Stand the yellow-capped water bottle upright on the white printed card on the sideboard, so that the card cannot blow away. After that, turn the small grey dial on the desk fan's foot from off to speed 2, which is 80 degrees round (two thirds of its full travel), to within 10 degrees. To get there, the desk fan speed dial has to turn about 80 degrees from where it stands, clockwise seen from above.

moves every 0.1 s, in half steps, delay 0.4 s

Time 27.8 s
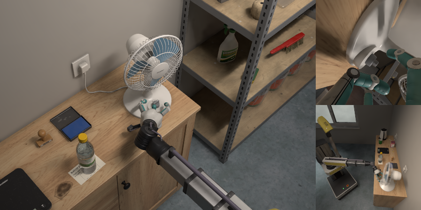C552 R509852520514545588507411544070t500529603i543525647m456525647e519824445

R496474422512500497500
R497480444510502499500
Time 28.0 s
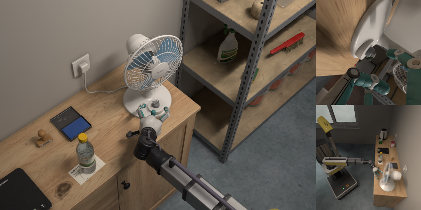C552 R508847509514536592505407536070t500529603i543525647m456525647e519824435

R498488472
hold
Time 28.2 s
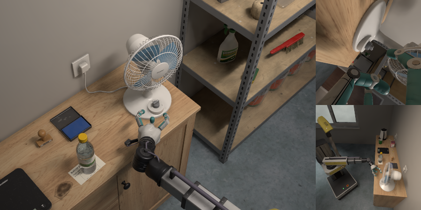C552 R507843498514530594504405530070t500529603i543525647m456525647e519824424

hold
hold
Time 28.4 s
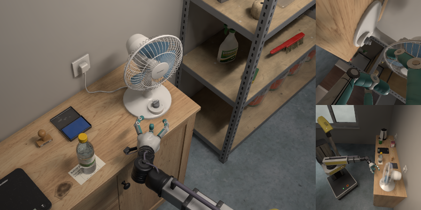C552 R507840489514525596503403525070t500529603i543525647m456525647e519824416

hold
Rt500498505i505503499m495503500
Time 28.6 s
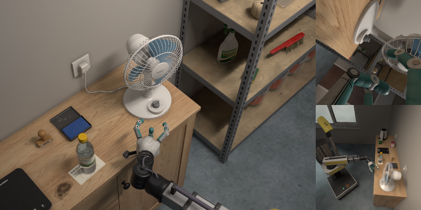C552 R506838485515523596504403523070t500529603i543525647m456525647e519824412

Rt500488522i514508499m488507499
Rt500486524i513508499
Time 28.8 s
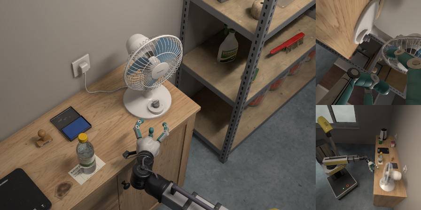C552 R506838486515523596504403523070t500529603i543525647m456525647e519824412

Rt500484523i510506500m490506500
Rt500484515i507504500m494504500
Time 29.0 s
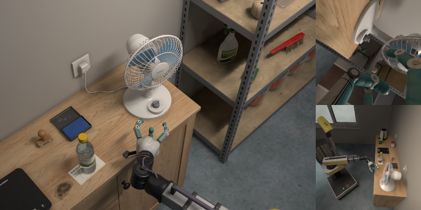C552 R506838486515523596504403523070t500529603i543525647m456525647e519824412

Rt500477518i506503500m495503500
Rt500477516i505503500m495503500
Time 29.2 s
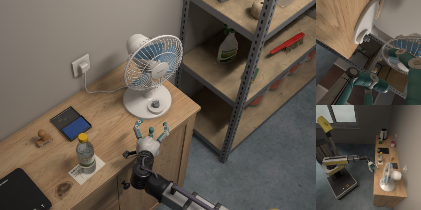C552 R506838486515523596504403523075t500526609i548527647m452527647e519824412

Rt500479512m495503500
Rt500482507
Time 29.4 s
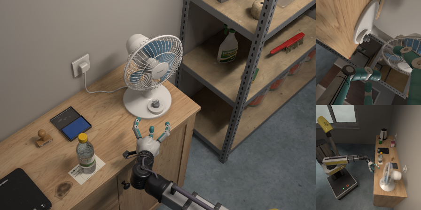C552 R506838486515523596504403523080t500516626i556532646m445532646e519824412

Rt500483505i501501500
Rt500478505
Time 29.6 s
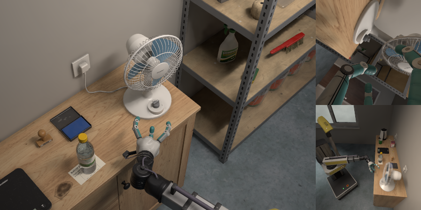C552 R506838486515523596504403523078t500505636i559534647m442534646e519824412

Rt500477503
Rt500478501
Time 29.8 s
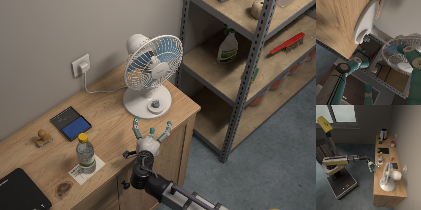C552 R506838486515523596504403523086t500490646i562536647m439535646e519824412

Rt500478499
Rt500478498
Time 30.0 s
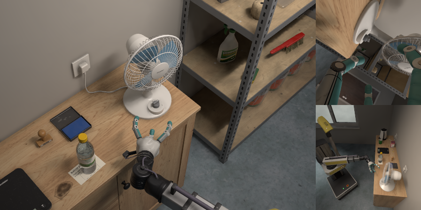C552 R506838486515523596504403523094t500480649i563536647m437536646e519824412

Rt500478497
Rt500480495
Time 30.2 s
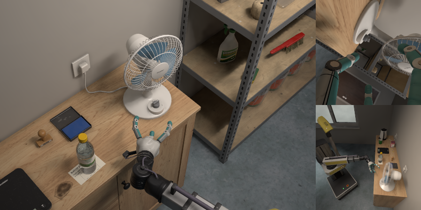C552 R506838486515523596504403523104t500465652i563536647m437536646e519824412

hold
Rt500494497
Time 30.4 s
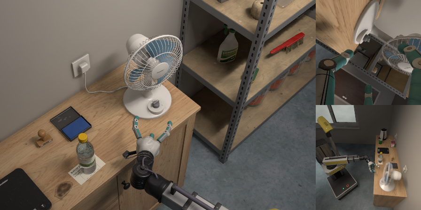C552 R506838486515523596504403523113t500453652i563536647m437536646e519824412

Rt500499499
hold
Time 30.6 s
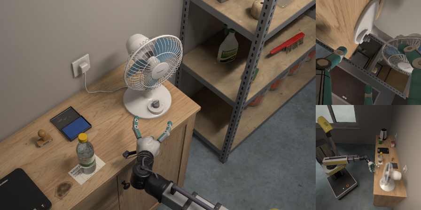C552 R506838486515523596504403523122t500439651i563536647m437536646e519824412

hold
hold
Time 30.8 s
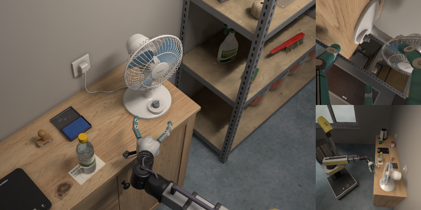C552 R506838486515523596504403523128t500430648i563536647m437536646e519824412

hold
hold
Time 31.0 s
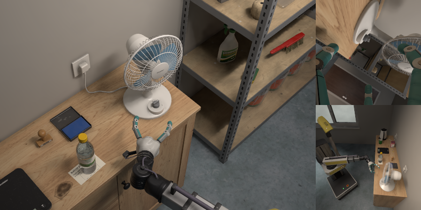C552 R506838486515523596504403523130t500427647i563536647m437536646e519824412

hold
hold
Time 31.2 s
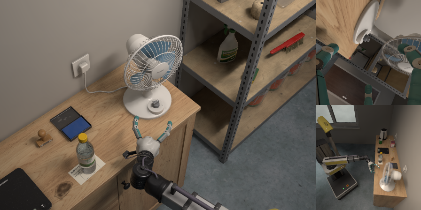C552 R506838486515523596504403523130t500427647i563536647m437536646e519824412

hold
hold
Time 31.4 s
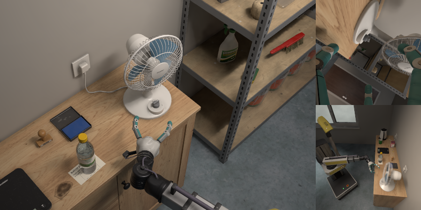C552 R506838486515523596504403523130t500427647i563536647m437536646e519824412

hold
hold
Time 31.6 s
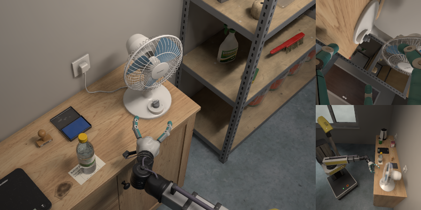C552 R506838486515523596504403523130t500427647i563536647m437536646e519824412

hold
hold
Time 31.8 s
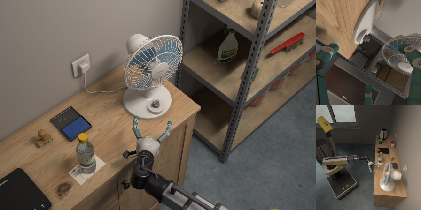C552 R506838486515523596504403523130t500427647i563536647m437536646e519824412

hold
hold
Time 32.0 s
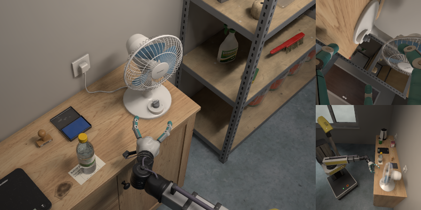C552 R506838486515523596504403523130t500427647i563536647m437536646e519824412

hold
hold
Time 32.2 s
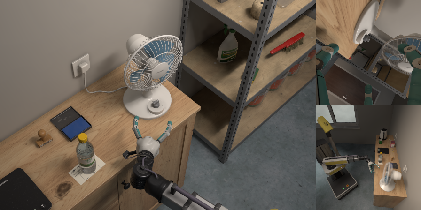C552 R506838486515523596504403523130t500427647i563536647m437536646e519824412

hold
hold
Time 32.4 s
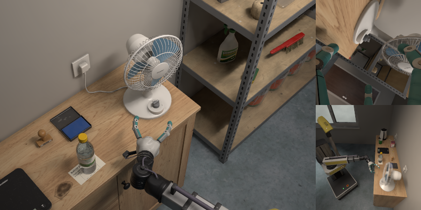C552 R506838486515523596504403523130t500427647i563536647m437536646e519824412

hold
hold
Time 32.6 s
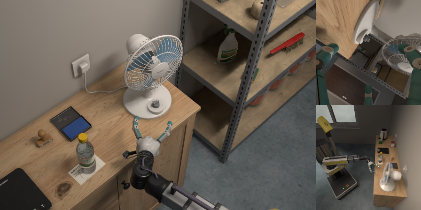C552 R506838486515523596504403523130t500427647i563536647m437536646e519824412

hold
hold
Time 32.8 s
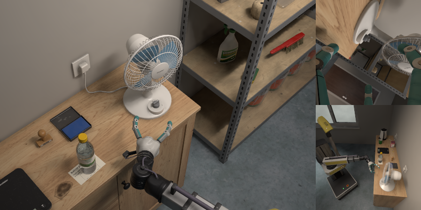C552 R506838486515523596504403523130t500427647i563536647m437536646e519824412

hold
hold
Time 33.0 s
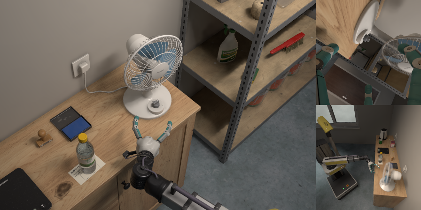C552 R506838486515523596504403523130t500427647i563536647m437536646e519824412

hold
hold
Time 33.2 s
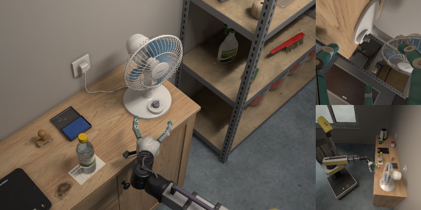C552 R506838486515523596504403523130t500427647i563536647m437536646e519824412

hold
hold
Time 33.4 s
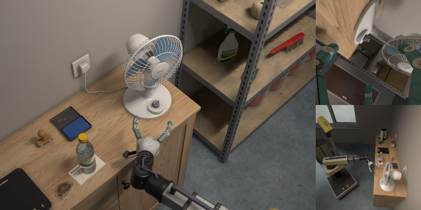C552 R506838486515523596504403523130t500427647i563536647m437536646e519824412

hold
hold
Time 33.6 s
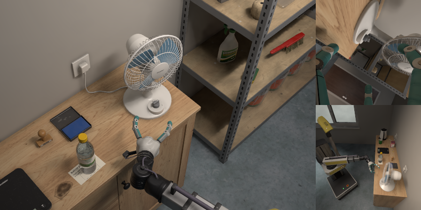C552 R506838486515523596504403523130t500427647i563536647m437536646e519824412

done
